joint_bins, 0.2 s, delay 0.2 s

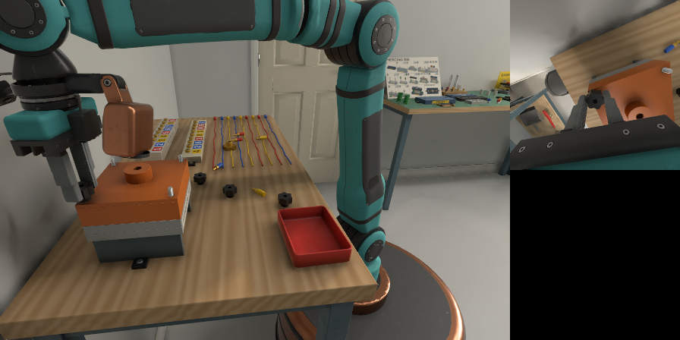R joints -39 7 85 0 88 -148, 584 420 145, 0 0 -100, 12 -99 0, 30. Camera 273 731 349, 14 -88 -45, -99 -15 -1

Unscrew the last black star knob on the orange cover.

128 128 128 128 128 128 1
